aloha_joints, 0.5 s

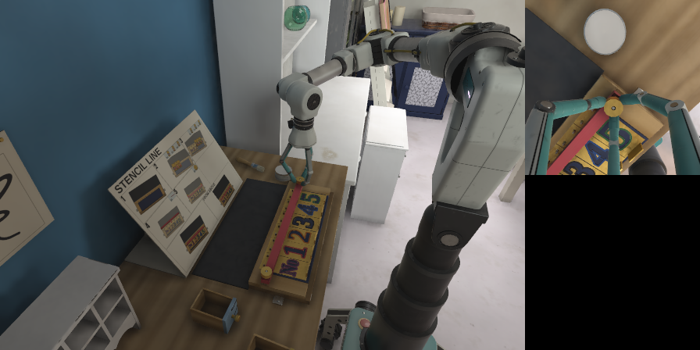R joints 70 56 -88 114 -107 81 44, 401 -190 54, -1 1 -100, -97 -25 1, 21, tips 0 -17 198, 17 8 199, -12 10 199. Torso joints 410. Base. Camera 176 634 716, 32 -73 -60, -92 -39 -2
[1.221, 0.981, -1.534, 1.985, -1.859, 1.414, 0.766, 0.12, 0.000, -0.017, 0.198, 0.017, 0.008, 0.199, -0.012, 0.010, 0.199, 0.410, 0.000, 0.000, 0.000]

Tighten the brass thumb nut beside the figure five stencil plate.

[1.142, 0.982, -1.434, 1.986, -1.887, 1.462, 1.986, 0.03, 0.000, -0.002, 0.194, -0.007, 0.000, 0.191, 0.005, -0.005, 0.191, 0.411, 0.000, 0.000, 0.000]
